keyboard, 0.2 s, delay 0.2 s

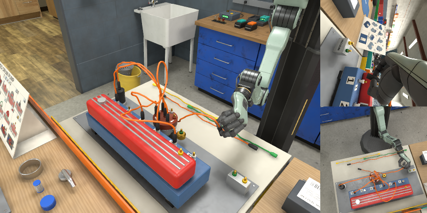R 215 612 673, -78 59 -21, 16 -13 -98, 1, tips 23 41 127, 24 69 130, 8 54 75, -14 52 67. Base. Camera 1618, 0 59 81, 100 1 0

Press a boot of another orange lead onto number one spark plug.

> a36 r1 s24 i1 q1 j3 x1
